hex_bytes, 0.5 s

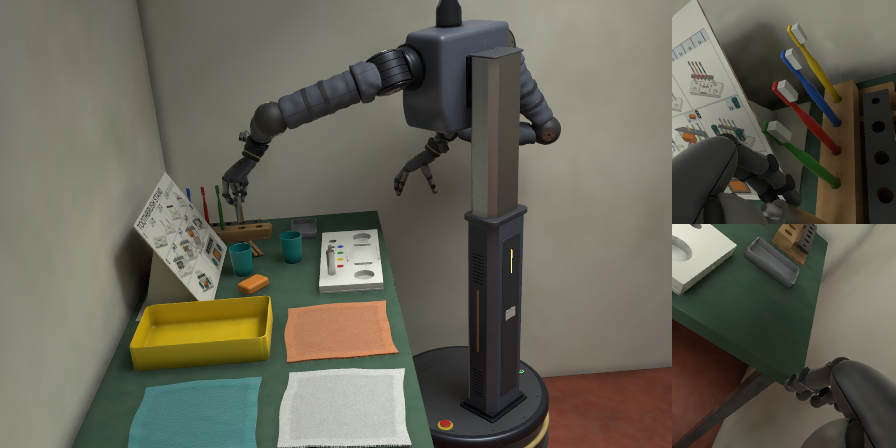R 204 828 2240, 0 100 0, -100 0 7, 96, tips 15 -12 123, 21 106 124, 4 106 125, -13 107 122, -28 104 102. L -366 774 2130, 0 100 0, 82 0 57, 15, tips 15 -32 124, 24 -61 125, 6 -62 125, -10 -42 56, -22 -41 51. Base. Camera 906, -3 38 92, 100 7 0

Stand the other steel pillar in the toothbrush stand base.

8008008008008008000008008008008008008008008008008008008008008008006CD8D06E87FE7F1986FFC800800800800800800800800800800800800800800800800800800
